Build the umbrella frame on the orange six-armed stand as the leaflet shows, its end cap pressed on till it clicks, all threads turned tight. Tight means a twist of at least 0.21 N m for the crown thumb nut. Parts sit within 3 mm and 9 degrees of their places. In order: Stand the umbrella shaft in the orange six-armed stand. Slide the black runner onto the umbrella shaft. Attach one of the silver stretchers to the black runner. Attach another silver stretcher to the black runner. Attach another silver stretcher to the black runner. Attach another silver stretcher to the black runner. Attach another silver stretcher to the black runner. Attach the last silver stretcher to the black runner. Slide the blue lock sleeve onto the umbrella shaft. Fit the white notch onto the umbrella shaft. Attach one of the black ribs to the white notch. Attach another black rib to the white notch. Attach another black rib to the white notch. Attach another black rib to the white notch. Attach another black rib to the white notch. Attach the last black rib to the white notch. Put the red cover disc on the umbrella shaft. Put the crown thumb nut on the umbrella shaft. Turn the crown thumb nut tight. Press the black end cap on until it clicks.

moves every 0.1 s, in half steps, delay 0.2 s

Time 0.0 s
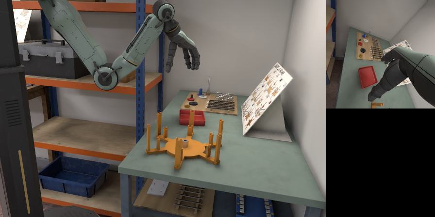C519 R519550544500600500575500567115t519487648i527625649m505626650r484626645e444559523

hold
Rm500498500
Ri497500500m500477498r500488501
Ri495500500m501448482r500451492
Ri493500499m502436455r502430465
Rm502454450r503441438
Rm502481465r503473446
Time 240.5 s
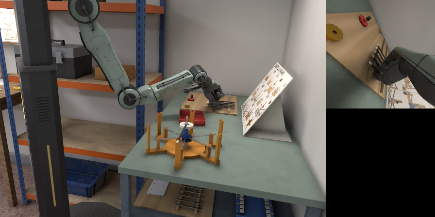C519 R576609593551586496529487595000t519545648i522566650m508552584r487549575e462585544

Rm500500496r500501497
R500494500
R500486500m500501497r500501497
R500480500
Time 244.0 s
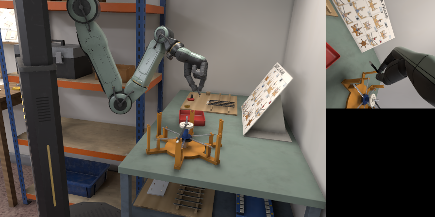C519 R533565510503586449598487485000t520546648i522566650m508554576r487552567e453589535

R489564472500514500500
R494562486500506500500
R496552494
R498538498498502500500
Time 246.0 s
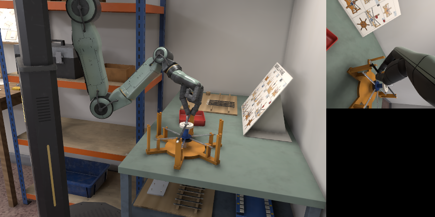C519 R529586500497586450595486470000t520546648i522566650m508554576r487552567e435594533

hold
hold
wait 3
R500504500
R500508500
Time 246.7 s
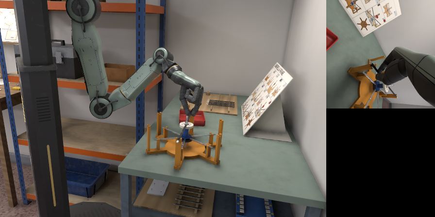C519 R529586500497586450595486470000t520546648i522566650m508554576r487552567e435594533

R500508500
R500506500
hold
hold
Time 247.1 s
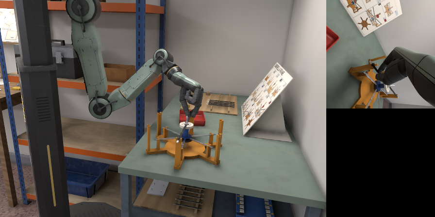C519 R529588500497586450595487470000t520546648i522566650m508554576r487552567e434594533

hold
Rt501506498i501494498
Rt499500500i500499500
Rt500499500i500501500
hold
Rt501500500i500501500
Rt501499500i500501500
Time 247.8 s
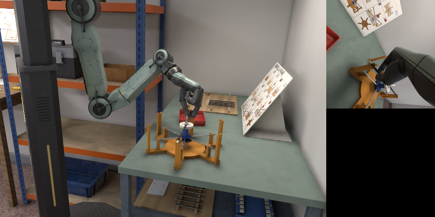C519 R529588500497586450595486470000t519544649i522567650m508554576r487552567e434594533

Rt500497500i499504500
hold
Rm500500502r500499502
Rm500497505r500497507
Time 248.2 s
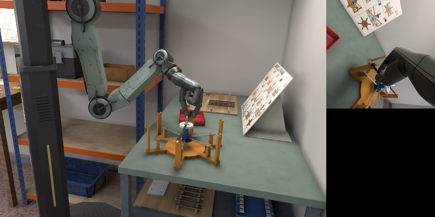C519 R529588500497586450595486470001t520542649i521569650m508554576r487552567e434594533

Rm500499509r500497509
Rm500500505r500498508
Rm500500503r500499505
Rm499500503r500500503
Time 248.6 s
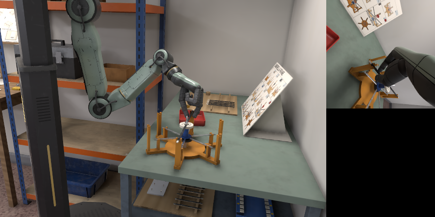C519 R529588500497586450595486470002t520541649i521572651m508552584r487549576e434594533

Rr500500502
R500488502t500501500i501498500m500501505
R500466502t500505499i501494498m500500502
R502450504502498500500t500501500i500498500m500500502
R508450512502492500500t500502499i500497499
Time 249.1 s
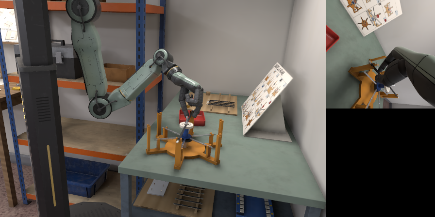C519 R529586501497586450595486470001t520541649i522570651m508552588r487548579e436594533

R517460527504486498500t500506498i501493498m500500498r500500498
R527472543508478498500t500500501i500501500m500500501r500500501
R538486557512470500500m500500501r500500501
R550504572518462503500
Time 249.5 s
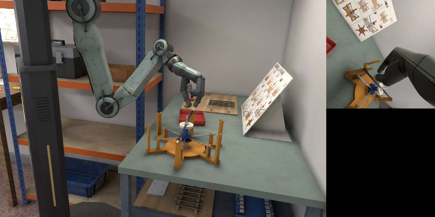C519 R531577504500587451596486476000t520545647i522565649m508552589r487548579e442592534

R559514582520458503500t500499500
R565520586522456505500
R565526588524456509500
R565530588524456511500
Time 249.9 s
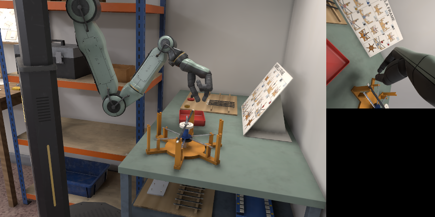C519 R544577522512593465599489505000t520543649i522569650m508552590r487548580e452590534

R563530590522456511500
R563530592522456513500
R561530594522458515500
R557528598522458515500
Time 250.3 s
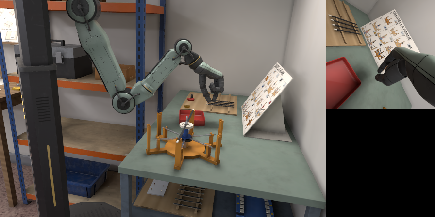C519 R559584543511598484593495537000t520543649i522569650m508552590r487548580e464585534

R553526598520458513500
R545524595518458513500
R539522593516460512500
R533520593514462510500
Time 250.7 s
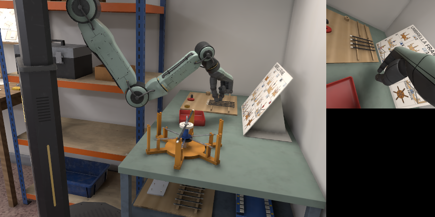C519 R570589562503600498579498561000t520543649i522569650m508552590r487548580e475579536

R527518591514462510500
R519518585512464508500
R512518576512468506500
R506522564510474504500
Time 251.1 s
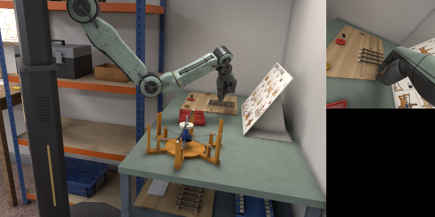C519 R578594585491599508554498584000t520543649i522569650m508552590r487548580e491566542

R503524548508480502500
R499528530506488500500
R500528514504494498500
R500518504
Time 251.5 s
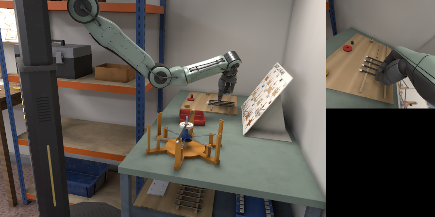C519 R579598597486598511539495592000t520543649i522569650m508552590r487548580e497560546

R500506502500500500500
hold
hold
hold
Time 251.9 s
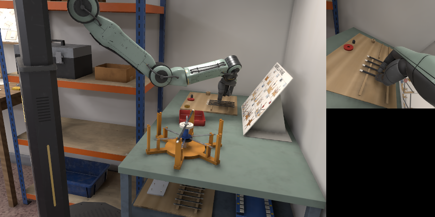C519 R579602599486598512536494593000t520543649i522569650m508552590r487548580e497559547

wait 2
R498514498500502500500
R498526498
R498530500502502500500
R500524500
